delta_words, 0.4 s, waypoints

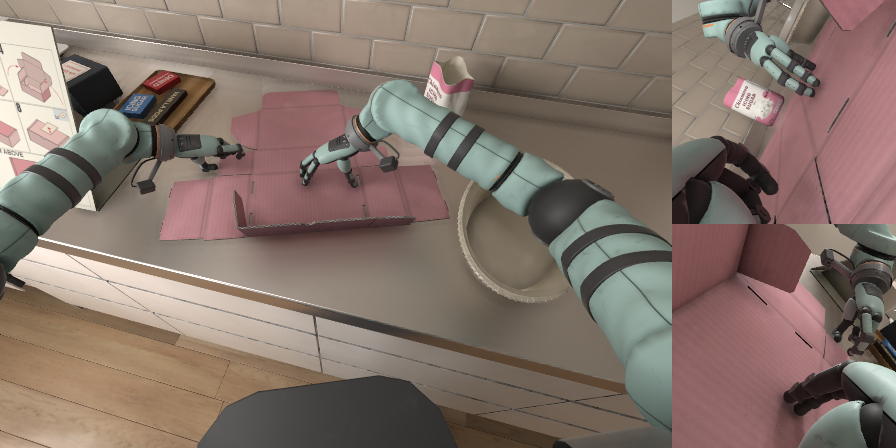R -7 472 426, -3 100 1, -100 -3 7, 81, tips 12 -10 103, 18 89 104, 4 90 105. L -222 475 477, 30 89 35, -91 37 -16, 30, tips 12 -10 91, 13 -70 91, 5 -36 63. Base. Head -7 50. Camera 485, 1 83 56, 100 -1 0

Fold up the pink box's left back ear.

R right 1 down 11 tipnear 1 tipright 2t504500500i500500500m499501501 L right 4 up 2 away 2 tipaway 1 cw 1 tipright 3 open 1t501500500m500500500 B500500500
